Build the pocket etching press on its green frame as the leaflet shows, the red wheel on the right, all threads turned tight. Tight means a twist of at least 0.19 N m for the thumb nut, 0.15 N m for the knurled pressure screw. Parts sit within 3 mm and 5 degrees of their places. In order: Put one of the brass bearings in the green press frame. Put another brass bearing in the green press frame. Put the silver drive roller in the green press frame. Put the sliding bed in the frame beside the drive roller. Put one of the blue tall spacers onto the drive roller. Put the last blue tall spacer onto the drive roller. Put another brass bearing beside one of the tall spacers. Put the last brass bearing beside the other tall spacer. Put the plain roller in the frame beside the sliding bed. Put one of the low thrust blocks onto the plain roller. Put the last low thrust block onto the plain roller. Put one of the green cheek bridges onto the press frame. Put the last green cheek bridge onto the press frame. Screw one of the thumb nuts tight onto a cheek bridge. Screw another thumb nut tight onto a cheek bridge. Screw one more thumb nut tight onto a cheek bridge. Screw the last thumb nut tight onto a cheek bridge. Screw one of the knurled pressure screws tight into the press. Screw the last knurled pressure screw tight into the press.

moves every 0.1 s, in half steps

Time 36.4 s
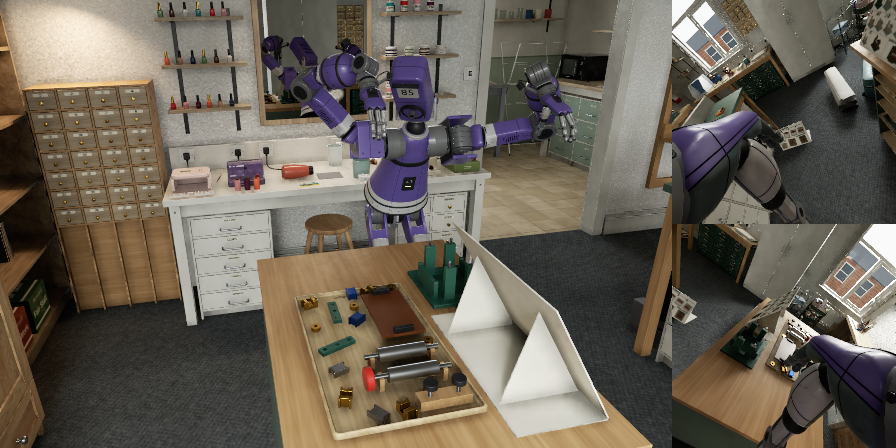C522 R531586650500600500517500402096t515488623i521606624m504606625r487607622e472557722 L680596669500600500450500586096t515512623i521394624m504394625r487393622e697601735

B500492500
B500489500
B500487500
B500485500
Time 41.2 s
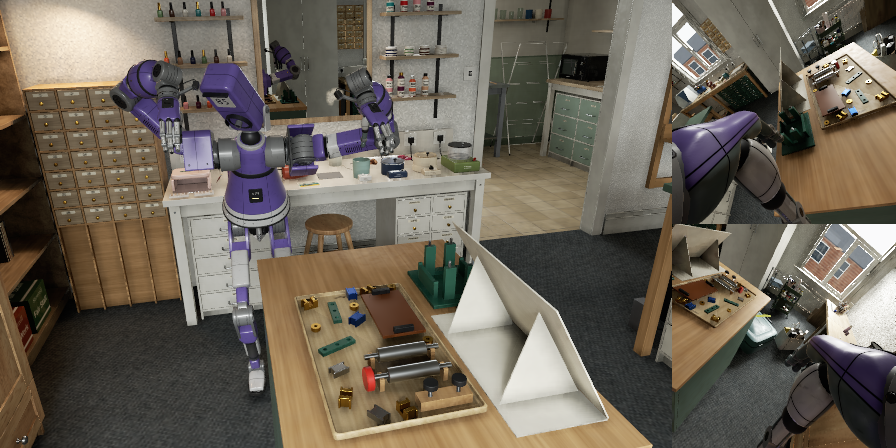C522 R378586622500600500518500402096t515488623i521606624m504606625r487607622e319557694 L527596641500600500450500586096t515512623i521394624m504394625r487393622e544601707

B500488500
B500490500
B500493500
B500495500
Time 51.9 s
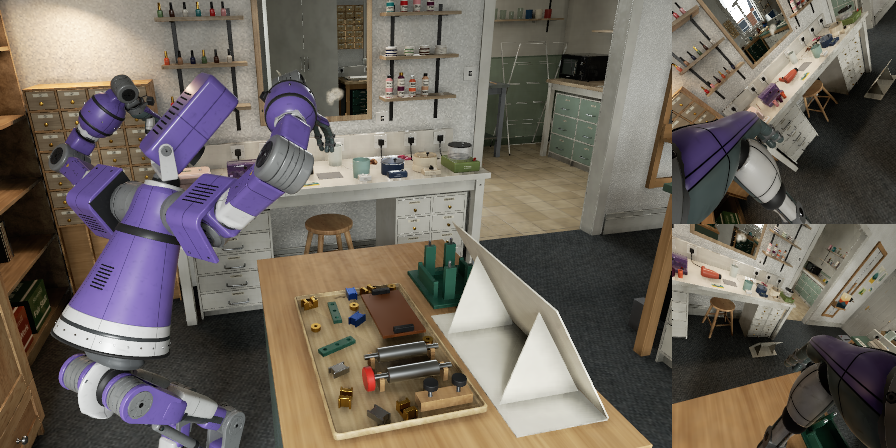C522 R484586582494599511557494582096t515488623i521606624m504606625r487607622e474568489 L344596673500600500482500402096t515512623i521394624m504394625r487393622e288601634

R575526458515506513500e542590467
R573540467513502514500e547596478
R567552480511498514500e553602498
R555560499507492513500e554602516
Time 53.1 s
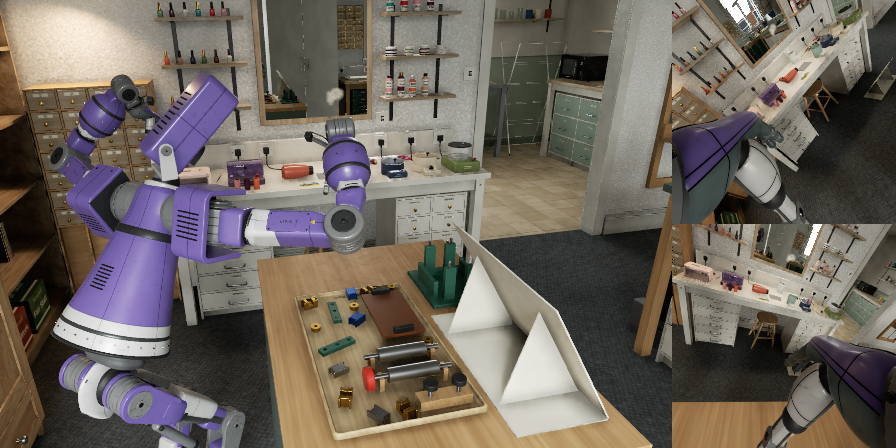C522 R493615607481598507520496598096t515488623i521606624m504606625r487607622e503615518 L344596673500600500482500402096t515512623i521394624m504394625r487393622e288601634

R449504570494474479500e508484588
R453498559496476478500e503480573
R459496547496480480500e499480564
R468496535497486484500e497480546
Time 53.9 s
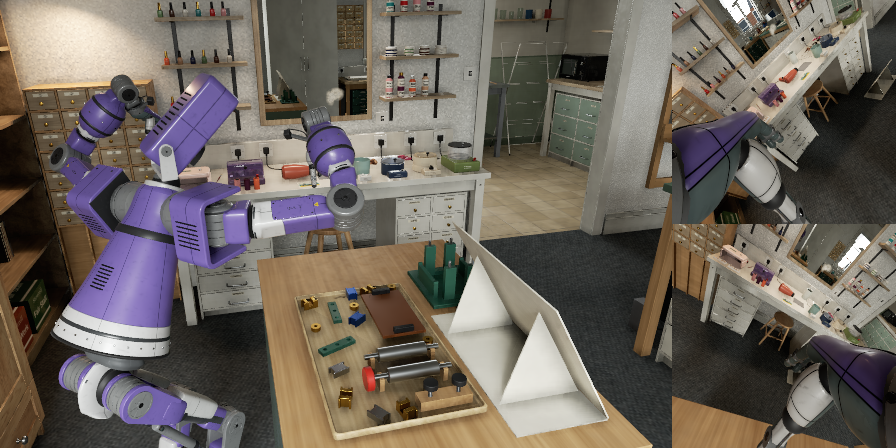C522 R482615620500600500501500600096t515488623i521606624m504606625r487607622e504610540 L344596673500600500482500402096t515512623i521394624m504394625r487393622e288601634

hold
hold
Rm500497500
Ri498500500m500480498r500487501
Ri496500500m500453483r500460494
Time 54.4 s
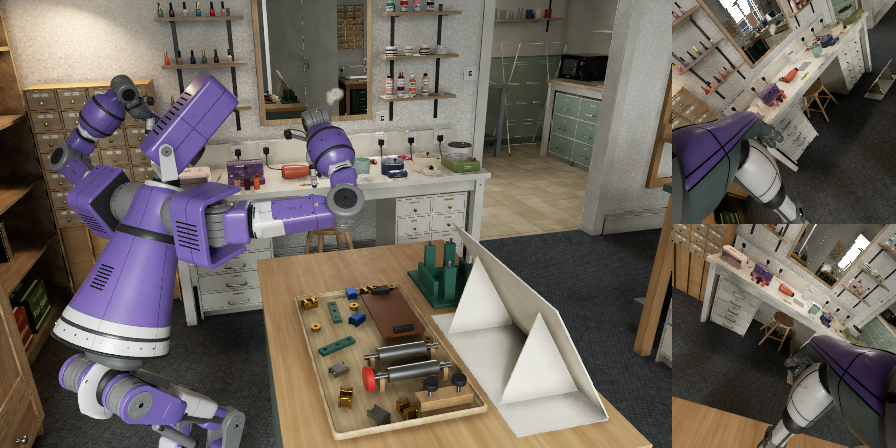C522 R482615620500600500501500600096t515488623i520606624m504591624r487597622e504610540 L344596673500600500482500402096t515512623i521394624m504394625r487393622e288601634

Ri495500500m502445459r502440468
Rm503463455r503451451
Ri498500500m502487469r503478455
Rr501496476
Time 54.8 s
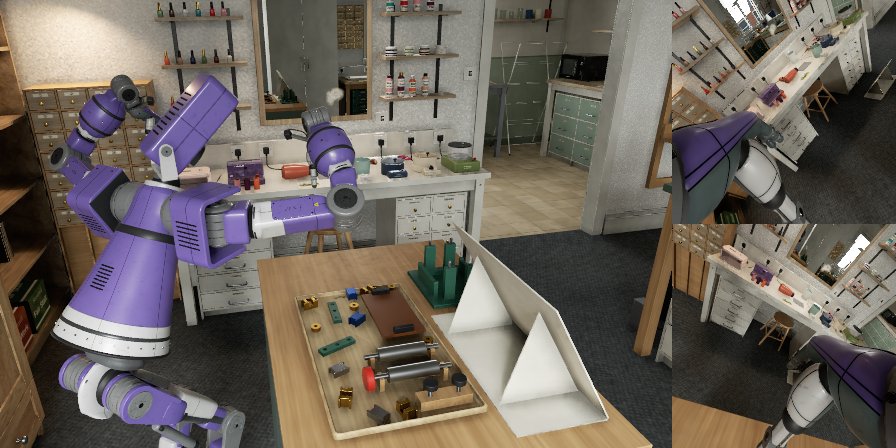C522 R482615620500600500501500600072t515488623i516605624m506544576r490540571e504610540 L344596673500600500482500402096t515512623i521394624m504394625r487393622e288601634

hold
hold
Re499506506
Re498524521
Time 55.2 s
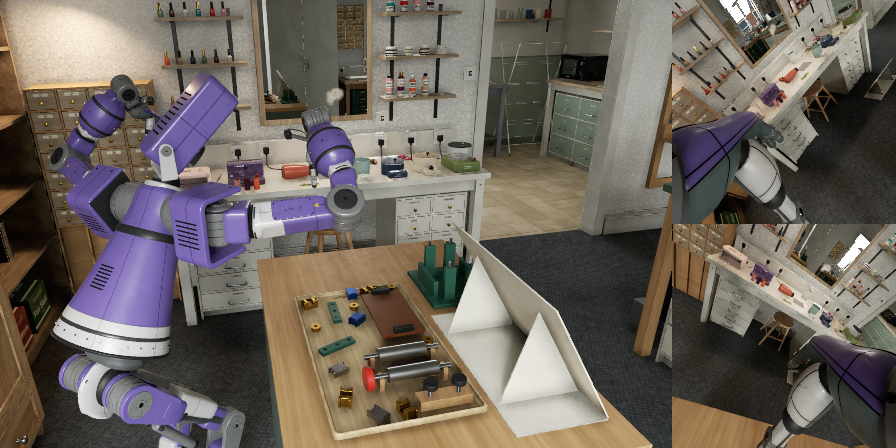C522 R482614620500600500501500600072t515488623i515606624m506544575r490540567e504610540 L344596673500600500482500402096t515512623i521394624m504394625r487393622e288601634

Re496536531
Re493540538
Re491538538
Re487540546
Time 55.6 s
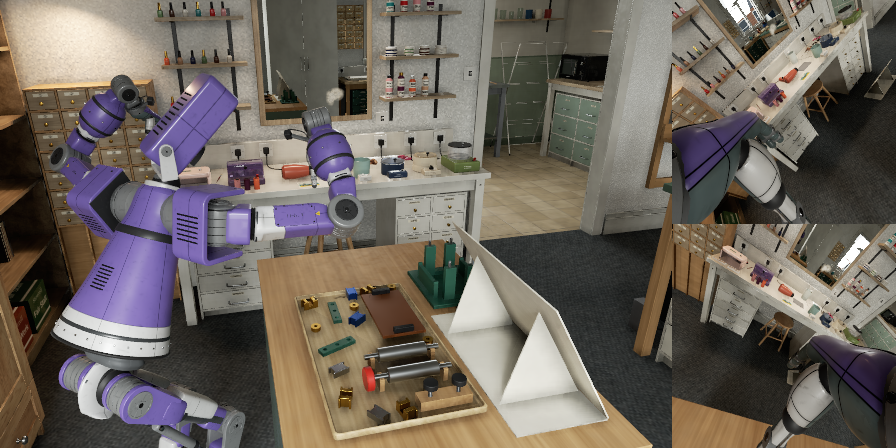C522 R482615620500600500501500600072t515488623i515606624m506544575r490540567e503618547 L344596673500600500482500402096t515512623i521394624m504394625r487393622e288601634

Re485540546
R506504491500504500500t500505501i500495501
R521508471500510500500t500511502i500489502e509506464
R540512447500516500500t500513501i500488501e515500432
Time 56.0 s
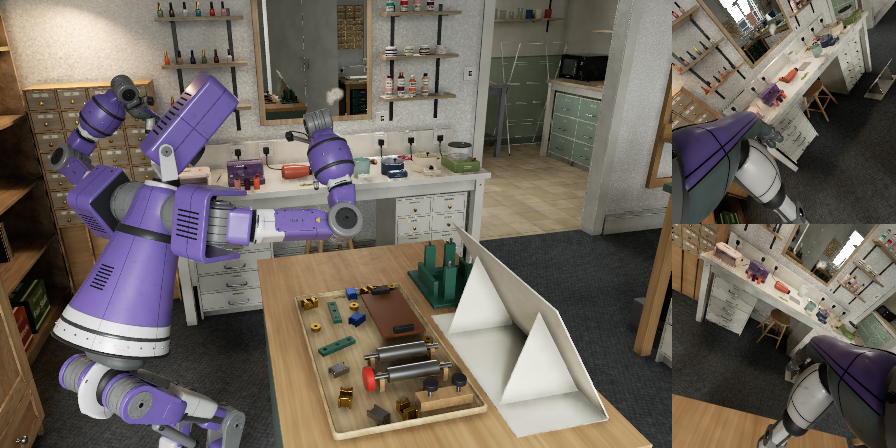C522 R485616616500600501506499600060t515496625i515597625m506544575r490540567e502624549 L344596674500600500482500402096t515512623i521394624m504394625r487393622e288601634

R555518428498520502500t500512500i500487500e514508407
R563524418499524504500t500510500i500489500
R566524413501526504500t500511500i500488500
R561522420500524502500t500512500i500488500
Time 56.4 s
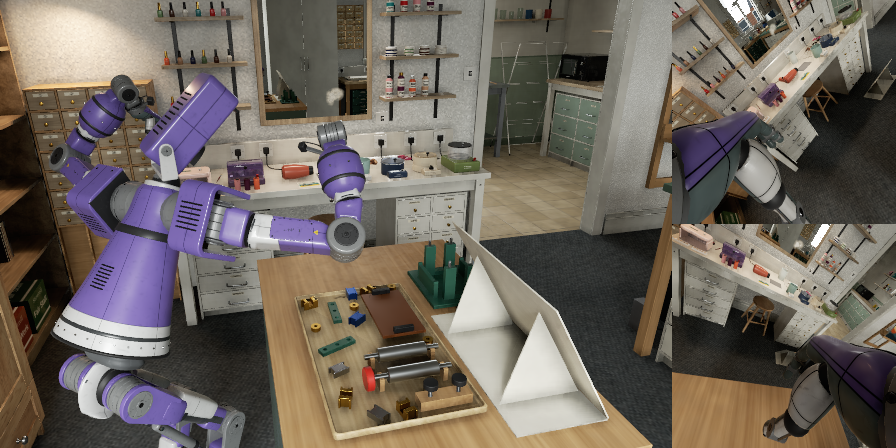C522 R498621599497600501524499597037t515510625i515581626m506544575r490540567e503625526 L344596673500600500482500402096t515512623i521394624m504394625r487393622e288601634

R552518432500520502500t500510500i500488500
R545516440500518502500t500509500i500495500
R538514447500516502500t500508500i500495500e476466411
R530510455498514502500t500506499i500491499m500500499r500500499e483492446
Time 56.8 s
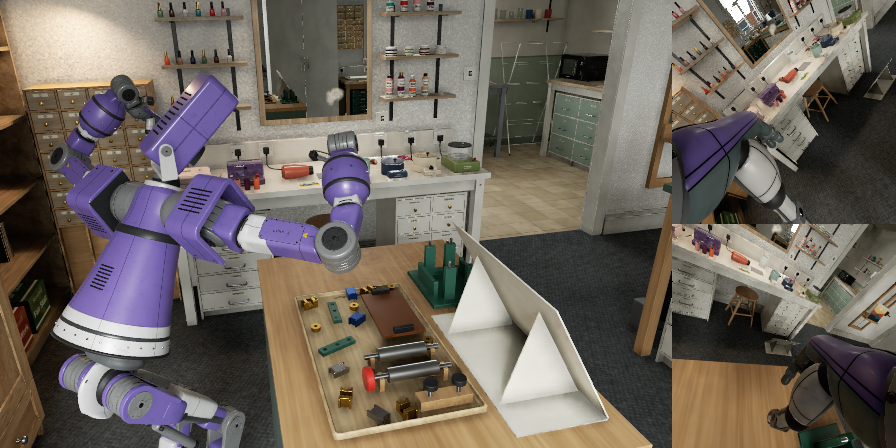C522 R508624586496600502536499593021t515522625i515572625m506544574r490540567e499620503 L344596673500600500482500402096t515512623i521394624m504394625r487393622e288601634

R523510463498512500500t500499500i500499500m500499500e491530487
R523512465500512500500t500503499i500497499m500499500e495554505
R523510463500512502500t500501500i500502500m500500501
R522514457498512502500t500501500
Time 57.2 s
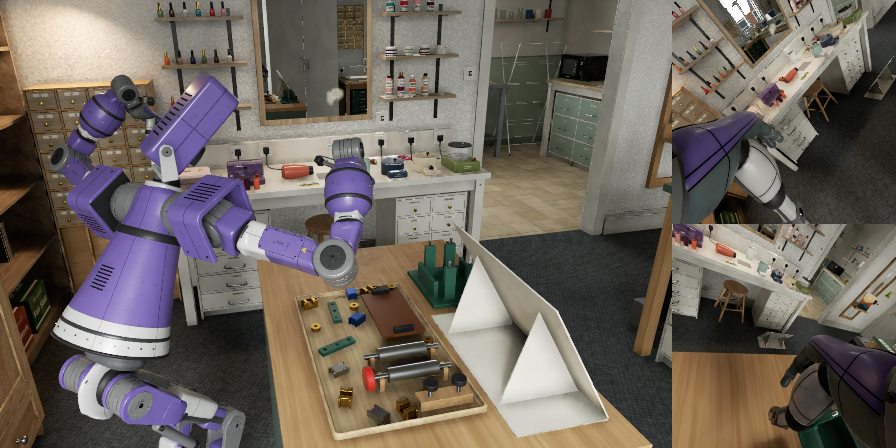C522 R512626579495600503543499590017t515524624i516568625m506543574r490540566e498629503 L344597673500600500482500402096t515512623i521394624m504394625r487393622e288601634

R527518433500518502500e482562500
R534526407500526502500
R536532395500530502500m500500499
R532532396498530502500e465554477
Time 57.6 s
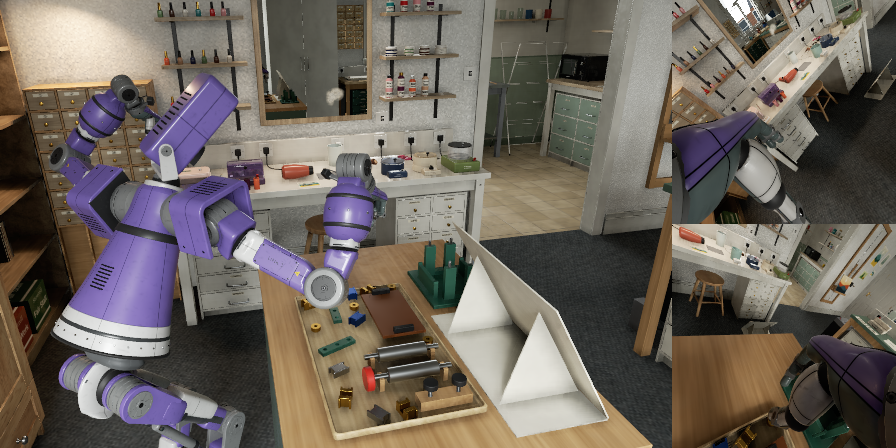C522 R519632559494600507560498580019t515523624i516570625m506544574r490540566e492645502 L344596673500600500482500402096t515512623i521394624m504394625r487393622e288601634

R531532392499532504500e460536455
R529530392501532504500e457526448
R521530394500530502500e453524450
R512530389500532502500e447526450
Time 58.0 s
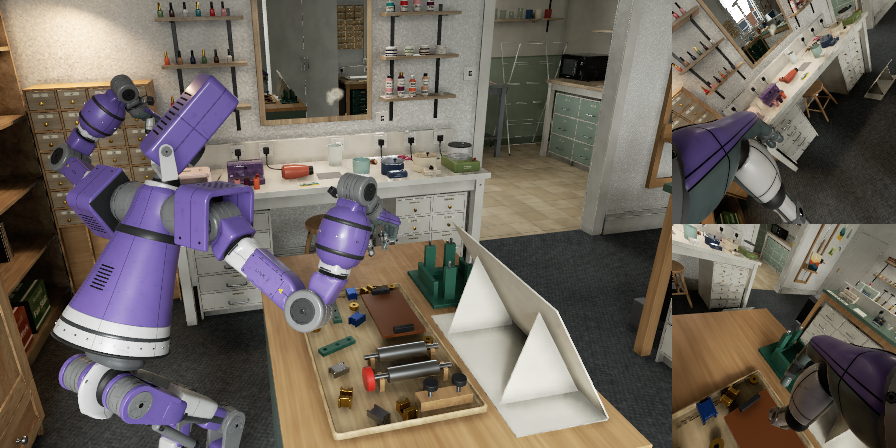C522 R525638535494599509577499564019t515523624i516570625m506543574r490540566e483652492 L344596673500600500482500402096t515512623i521394624m504394625r487393622e288601634

R502530389500532502500e443526452
R494532389500532502500e440526457
R492532387503530504500e440526463
R490530388503530504500e443524471
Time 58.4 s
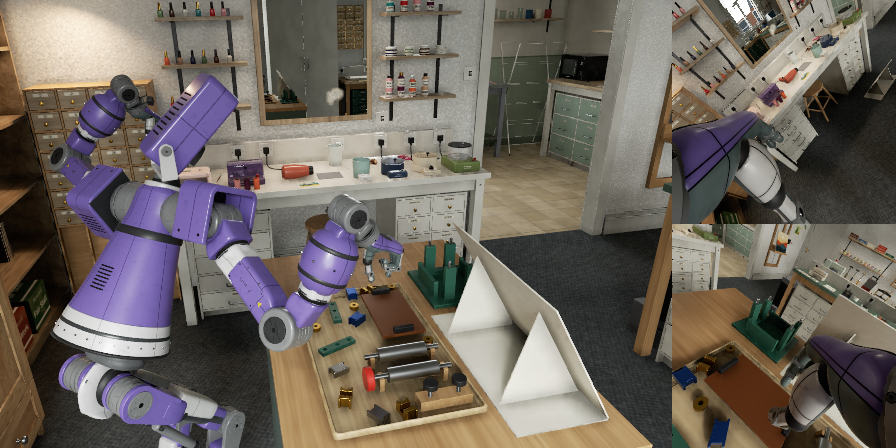C522 R524644511494599513590499544019t515523624i516570625m506543574r490540566e470658483 L344596673500600500482500402096t515512623i521394624m504394625r487393622e288601634

R488530388502532502500e446522476
R483526393500530502500e449518478
R474520391500530502500e448512476
R464514393502528502500e448506476
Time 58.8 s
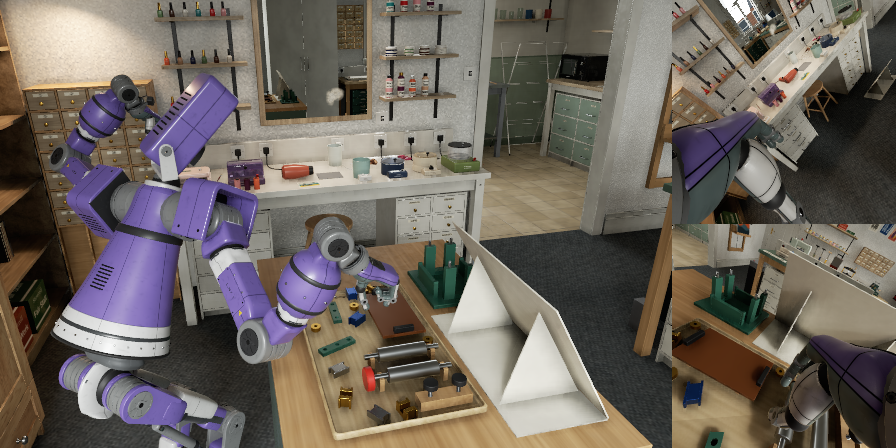C522 R519649488497599516597499522019t515523624i516570625m506543574r490540566e459662478 L344596673500600500482500402096t515512623i521394624m504394625r487393622e288601634

R457508397502528502500e443502471
R453506397502528502500e428488457
R452504395502528502500e410476449
R453502397502528500500e402466450
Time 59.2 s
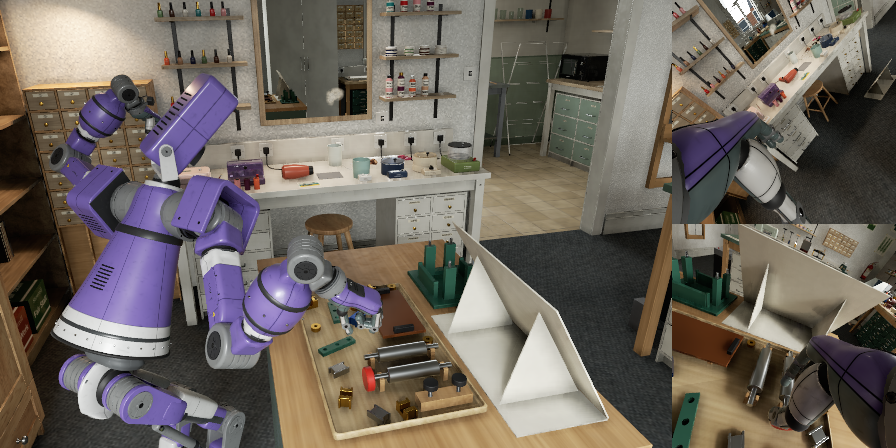C522 R509650465500598519600500502019t515523624i516570625m506543574r490540566e443660469 L344596673500600500482500402096t515512623i521394624m504394625r487393622e288601634

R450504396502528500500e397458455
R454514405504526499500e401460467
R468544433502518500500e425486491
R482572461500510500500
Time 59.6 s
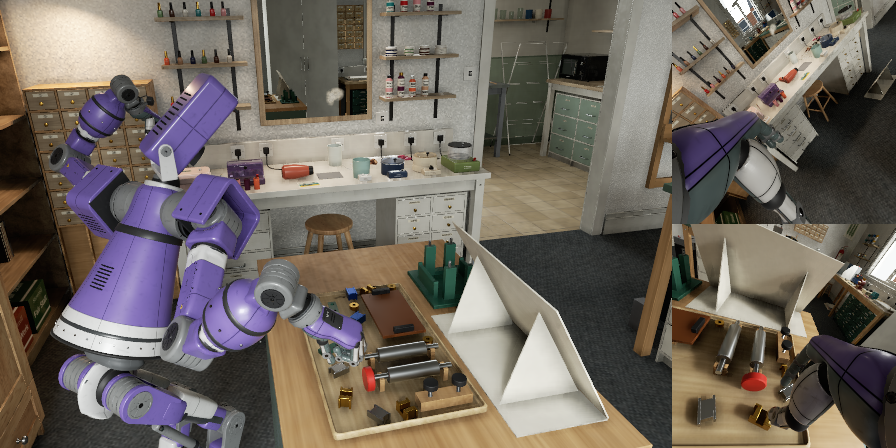C522 R501656448503598521599500486019t515523624i516570625m506543574r490540566e423653463 L343596673500600500482500402096t515512623i521394624m504394625r487393622e288601634

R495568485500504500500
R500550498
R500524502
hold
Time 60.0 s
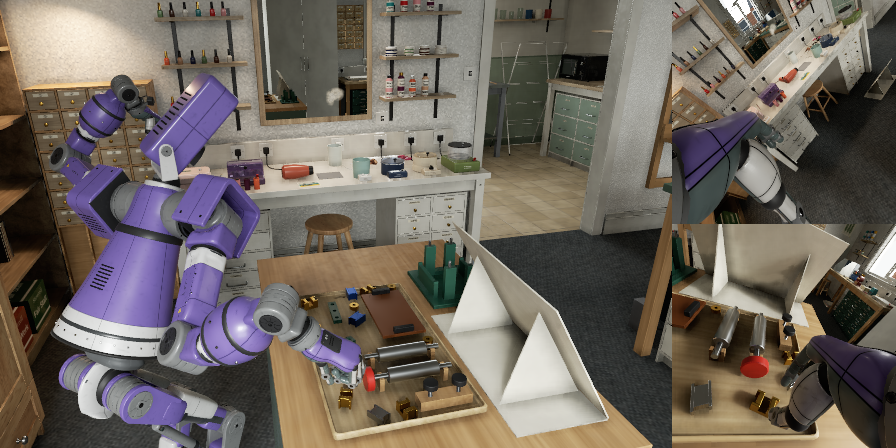C522 R500665447503598521599500485019t515523624i516570625m506543574r490540566e420658466 L344596673500600500482500402096t515512623i521394624m504394625r487393622e288601634

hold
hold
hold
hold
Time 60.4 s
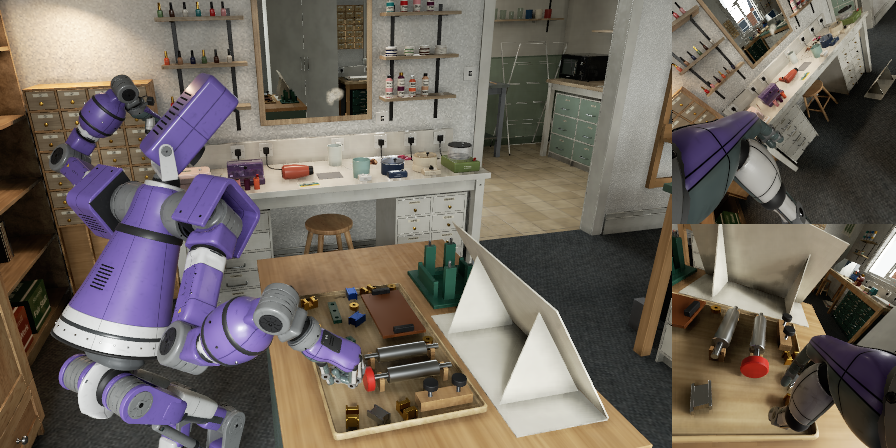C522 R500665447503598521599500485019t515523624i516570625m506543574r490540566e420658466 L344596673500600500482500402096t515512623i521394624m504394625r487393622e288601634

hold
R505500487500494500500
R510500469500488500500
R516500458500482500500
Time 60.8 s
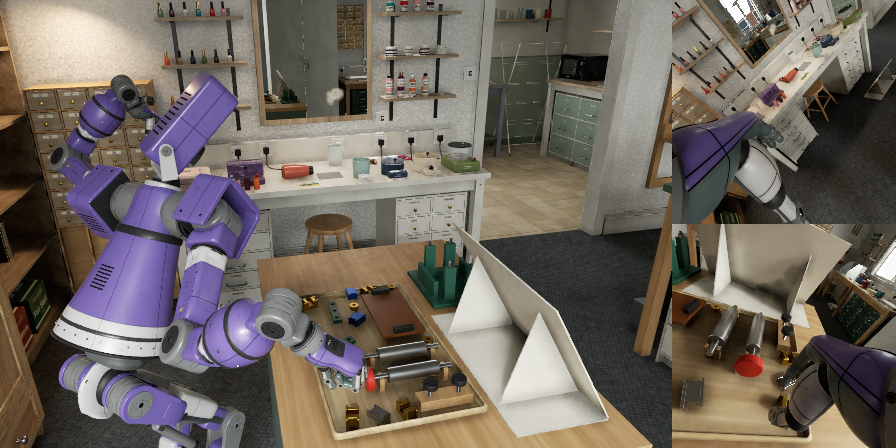C522 R502665443502598521600500491019t515523624i516570625m506543574r490540566e422656465 L344596673500600500482500402096t515512623i521394624m504394625r487393622e288601634

R517498454500480500500
R514498460500482498500
R509500472498488498500
R503500485498494500500
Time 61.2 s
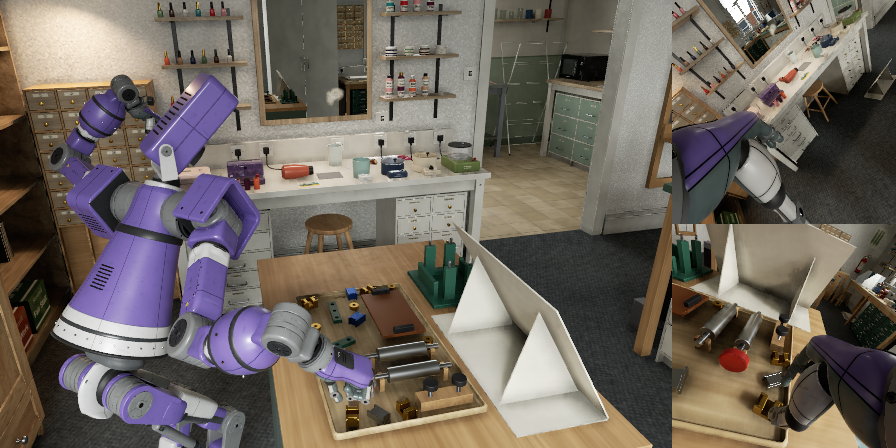C522 R504665435500598521600500503019t515523624i516570625m506543574r490540566e427650461 L344596673500600500482500402096t515512623i521394624m504394625r487393622e288601634

hold
hold
hold
R499518496500504500500
R500534492500508500500
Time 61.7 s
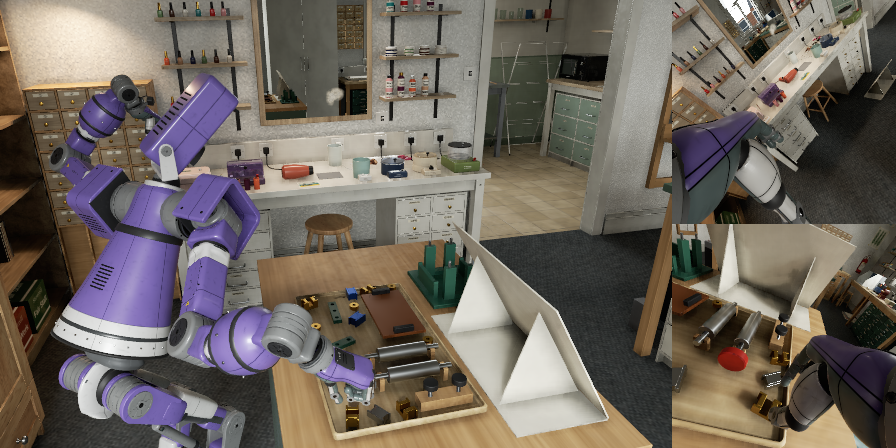C522 R504666435500598521600500502019t515523624i516570625m506543574r490540566e428650461 L344596673500600500482500402096t515512623i521394624m504394625r487393622e288601634

R501538494
R500534498500504500500
R500534500
R500528500
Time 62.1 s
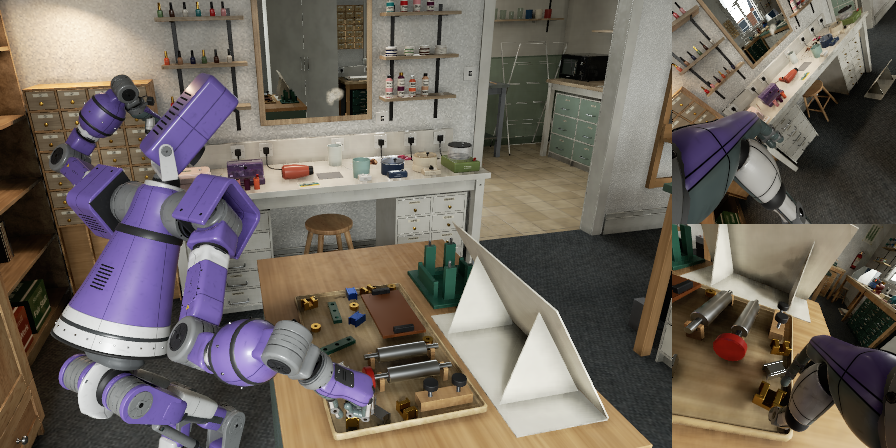C522 R505674434500598521600500499019t515523624i516570625m506543574r490540566e427654463 L344596673500600500482500402096t515512623i521394624m504394625r487393622e288601634

R500518500
hold
R500500500
hold
Rt500502500i500499500
Rt500505500i500497500
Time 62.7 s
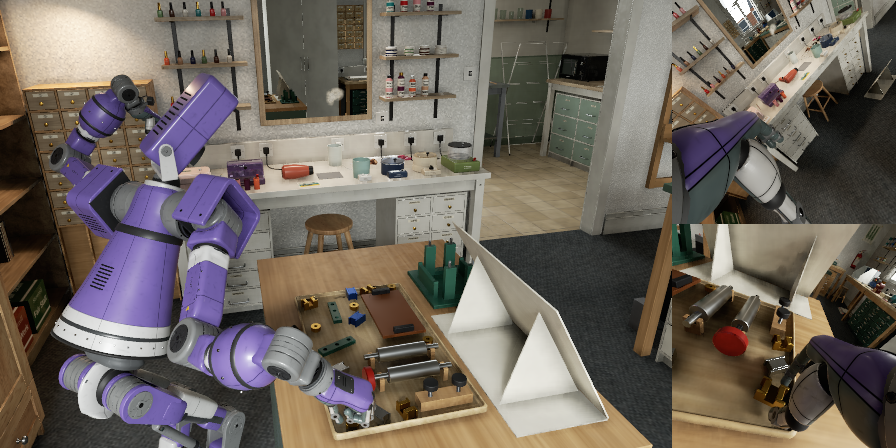C522 R505676434500598521600500498018t515524624i516570625m506543574r490540566e426655464 L344596673500600500482500402096t515512623i521394624m504394625r487393622e288601634

hold
Rt500504500i500497500
Rt500504500i500496500
Rt500499500
Rt500501500i499500500
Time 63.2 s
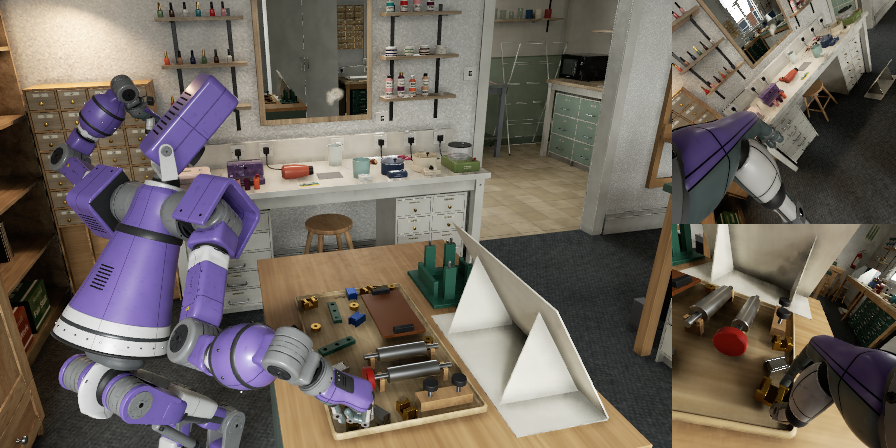C522 R505676434500598521600500498012t515527625i516566625m506543574r490540566e426655464 L344596673500600500482500402096t515512623i521394624m504394625r487393622e288601634

Rt501517495i502485495m500500499r500501499
Rt503533487i505470487m500500497r500500497
Rt505542479i507461479m500500497r500500497
Rt505540479m500500497r500500497
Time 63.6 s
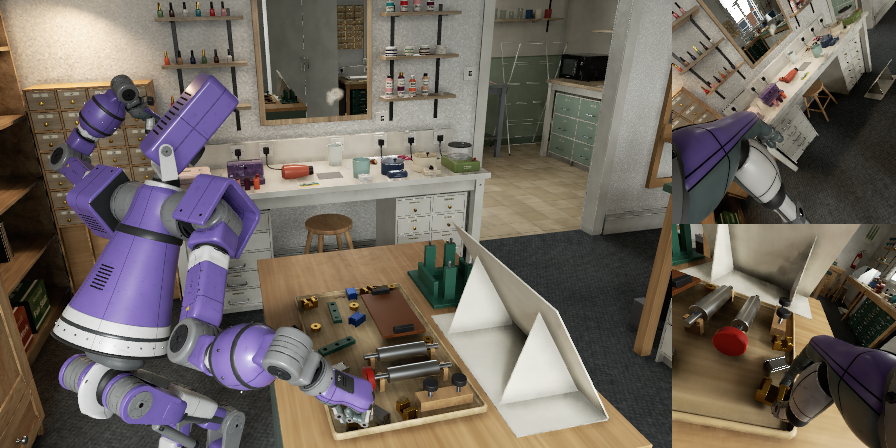C522 R505676434500598521600500498008t515531624i516565625m507544571r490540563e426655464 L344596673500600500482500402096t515512623i521394624m504394625r487393622e288601634

Rt506540479i508461478m500500497r500500497
Ri507460478m500500497r500500497
Rm500500497r500500497
hold
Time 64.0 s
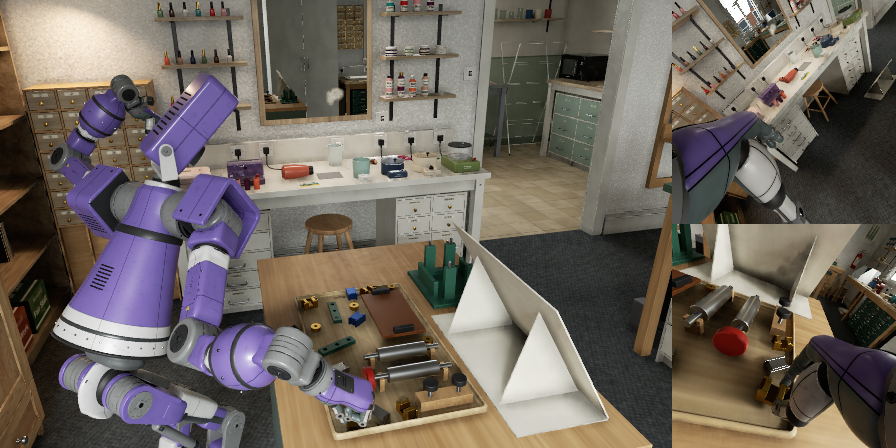C522 R505676434500598521600500498007t515532624i516565625m507544567r490540559e426655464 L344596673500600500482500402096t515512623i521394624m504394625r487393622e288601634

R500496500m500500497r500501498
R500476500
R499454504m500500497r500501498
R494444532e495494497
